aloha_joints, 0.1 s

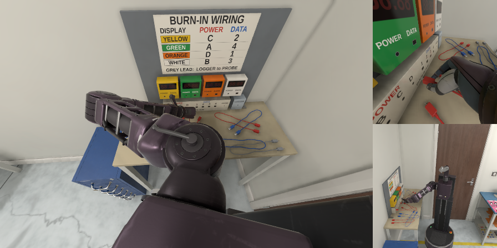R joints 83 18 132 108 -4 -9 -16, 157 -587 63, 15 -62 -77, -97 -24 0, 5, tips 13 27 104, 13 51 106, 6 38 52, -8 36 47, -18 35 42. Torso joints 692. Base. Head -78 52. Camera 67 -76 606, 13 -60 -79, -98 -21 0
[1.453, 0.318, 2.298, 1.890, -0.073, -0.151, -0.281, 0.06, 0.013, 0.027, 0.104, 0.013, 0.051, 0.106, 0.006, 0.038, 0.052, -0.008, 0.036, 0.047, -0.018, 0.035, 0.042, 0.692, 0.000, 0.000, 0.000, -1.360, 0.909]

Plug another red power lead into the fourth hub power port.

[1.396, 0.322, 2.315, 1.811, -0.064, -0.141, -0.274, 0.00, 0.014, 0.037, 0.101, 0.014, 0.040, 0.102, 0.006, 0.038, 0.052, -0.008, 0.036, 0.047, -0.018, 0.034, 0.043, 0.692, 0.000, 0.000, 0.000, -1.360, 0.909]
